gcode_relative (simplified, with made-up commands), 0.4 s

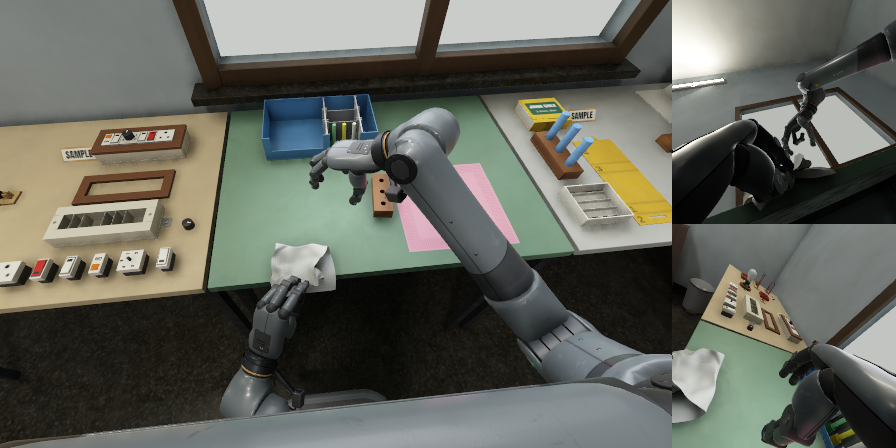R 520 -44 901, 11 18 -98, 51 83 21, 64, tips 17 6 124, 27 87 125, 6 87 125, -13 40 67. L 362 40 792, 84 -51 -19, -22 0 -98, 0, tips 17 -40 123, 24 -56 124, 6 -56 124, -13 -41 61. Base. Camera 121 -7 1363, 56 -5 -83, -9 -100 0

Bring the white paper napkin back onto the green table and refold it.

T1 G91 G1 X-2.8 Y5.4 Z-3.3 A-0.6 B0.1 C-0.4 S64.0
T2 G91 G1 X4.6 Y0.0 Z-3.8 A-0.1 B-0.9 C0.0 S0.0
